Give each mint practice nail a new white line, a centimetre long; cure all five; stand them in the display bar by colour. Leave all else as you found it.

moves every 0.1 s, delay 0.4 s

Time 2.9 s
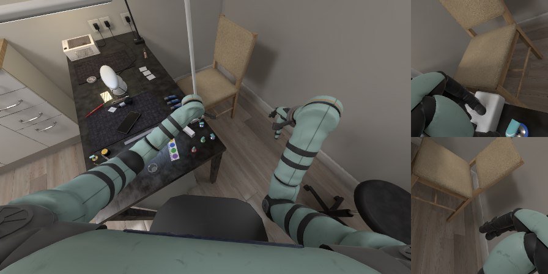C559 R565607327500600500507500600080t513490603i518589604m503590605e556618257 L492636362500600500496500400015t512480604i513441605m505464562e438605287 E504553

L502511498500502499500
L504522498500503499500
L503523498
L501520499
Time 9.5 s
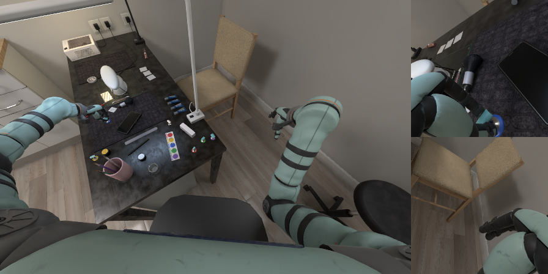C559 R566607327500600500507500600080t513490603i518589604m503590605e557618257 L369640361501600501477501403000t513470604i513453605m505463559e379571273 E504553

hold
hold
hold
hold
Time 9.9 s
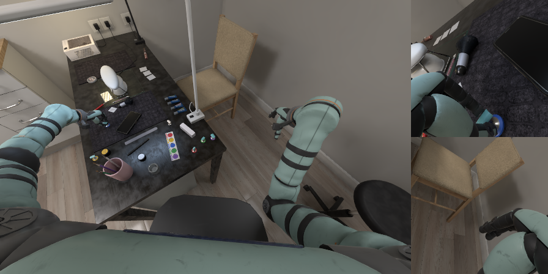C559 R566607327500600500507500600080t513490603i518589604m503590605e557618257 L365648361501600500476501403000t513470604i513453605m505463559e384577277 E504553

hold
L502498499t501496499i501503499
hold
hold
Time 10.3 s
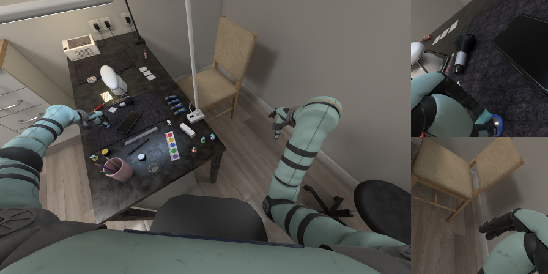C559 R566607327500600500507500600080t513490603i518589604m503590605e557618257 L365649361500600500476500403000t513470604i514453605m505463559e385578277 E504553

hold
Lt500498500i500502500
Lt500501500i499500500
Li500499500
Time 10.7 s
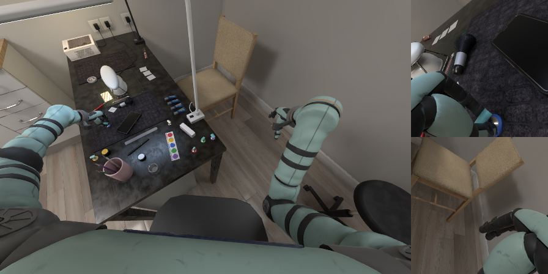C559 R566607327500600500507500600080t513490603i518589604m503590605e557618257 L365649361500600500476500403000t513470604i514454605m505463559e385578277 E504553

Lt500502500i500498500
Lt500502500i500497500
Lt500503500i500497500
Lt500508500i499491500m500500502
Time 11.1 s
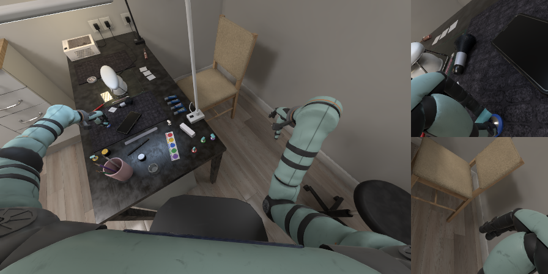C559 R566607327500600500507500600080t513490603i518589604m503590605e557618257 L365649361500600500476500403000t513470605i514453606m505463559e385578277 E504553

Lt500508500i499490500
Lm500500502
Lm500500502
hold
